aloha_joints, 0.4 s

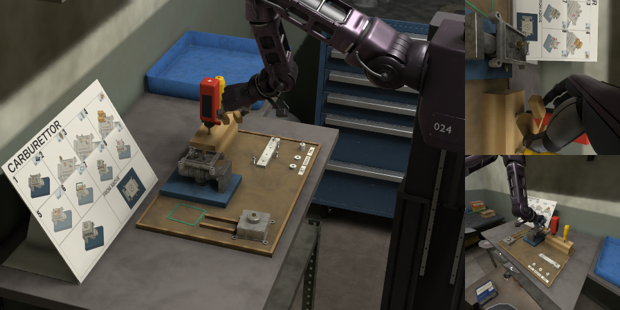R joints -14 122 -97 133 -16 -64 149, -5 -558 1070, -49 -38 -79, 62 -79 0, 30, tips 12 10 104, 13 68 105, 5 38 54, -8 35 48, -18 35 44. Torso joints 817. Base. Camera 1548 127 2002, -78 -34 -53, -41 91 1
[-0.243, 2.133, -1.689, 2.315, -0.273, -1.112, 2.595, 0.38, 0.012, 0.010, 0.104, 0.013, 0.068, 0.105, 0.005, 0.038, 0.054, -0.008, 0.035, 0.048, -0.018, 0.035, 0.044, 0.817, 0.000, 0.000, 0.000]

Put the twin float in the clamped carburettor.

[-0.270, 2.120, -1.705, 2.284, -0.573, -1.194, 2.543, 0.19, 0.012, 0.018, 0.104, 0.013, 0.061, 0.104, 0.005, 0.038, 0.054, -0.008, 0.035, 0.049, -0.018, 0.035, 0.043, 0.817, 0.000, 0.000, 0.000]
